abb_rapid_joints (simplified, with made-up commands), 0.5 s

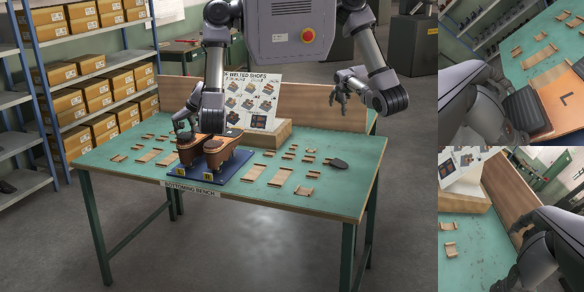R joints -38 15 135 10 -50 0, 307 -290 220, 16 -1 -99, 97 18 16, 55, tips 15 -1 124, 25 94 125, 5 43 74, -11 40 66, -27 38 59. L joints -29 8 119 -29 -79 75, 268 397 174, 0 1 -100, -38 -93 -1, 43, tips 15 -6 124, 24 -84 126, 5 -44 66, -12 -41 59, -28 -39 53. Torso joints 662. Base. Camera -1419 278 837, 92 -2 -40, -5 -100 -7
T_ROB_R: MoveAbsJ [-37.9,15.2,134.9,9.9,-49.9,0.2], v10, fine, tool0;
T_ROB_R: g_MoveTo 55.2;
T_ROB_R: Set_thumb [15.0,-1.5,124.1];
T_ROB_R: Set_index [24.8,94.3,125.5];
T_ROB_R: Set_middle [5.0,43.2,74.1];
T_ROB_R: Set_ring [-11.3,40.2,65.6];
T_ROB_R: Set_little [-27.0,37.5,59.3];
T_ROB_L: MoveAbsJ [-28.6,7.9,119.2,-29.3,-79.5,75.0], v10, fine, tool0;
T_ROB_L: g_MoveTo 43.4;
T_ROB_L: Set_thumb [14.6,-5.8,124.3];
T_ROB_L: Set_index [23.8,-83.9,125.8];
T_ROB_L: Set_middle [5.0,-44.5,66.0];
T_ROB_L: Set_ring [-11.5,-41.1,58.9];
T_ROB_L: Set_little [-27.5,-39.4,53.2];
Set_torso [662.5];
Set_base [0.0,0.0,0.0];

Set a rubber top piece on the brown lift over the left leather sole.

T_ROB_R: MoveAbsJ [-37.9,15.3,134.9,9.9,-49.9,0.2], v10, fine, tool0;
T_ROB_R: g_MoveTo 55.5;
T_ROB_R: Set_thumb [15.1,-1.6,124.1];
T_ROB_R: Set_index [24.6,94.9,125.4];
T_ROB_R: Set_middle [5.0,43.2,74.2];
T_ROB_R: Set_ring [-11.4,40.2,65.6];
T_ROB_R: Set_little [-27.2,37.4,59.1];
T_ROB_L: MoveAbsJ [-28.5,7.8,117.2,-29.1,-77.4,76.2], v30, fine, tool0;
T_ROB_L: g_MoveTo 28.4;
T_ROB_L: Set_thumb [16.1,-11.9,124.4];
T_ROB_L: Set_index [23.8,-79.0,125.6];
T_ROB_L: Set_middle [5.0,-44.5,65.9];
T_ROB_L: Set_ring [-11.4,-41.1,58.8];
T_ROB_L: Set_little [-27.3,-39.5,53.1];
